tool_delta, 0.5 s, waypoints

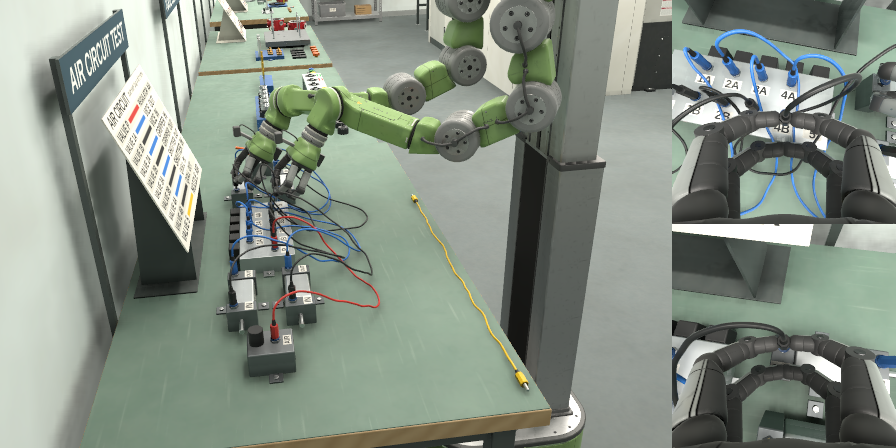R -278 645 1583, -55 81 -18, -30 0 95, 8, tips 18 -11 130, 18 12 130, -18 3 132, -18 -6 131. L -159 621 1450, -54 82 -17, -30 0 95, 8, tips 18 13 130, 18 -11 131, -18 -5 129, -18 5 129. Base. Camera 709, -2 44 90, 100 4 0

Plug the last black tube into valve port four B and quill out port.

R498500502500499500492t501518486i500472479m500471474r500529475 L528501516500500500492t501485490i500523483m500520485r500480485 B500500500
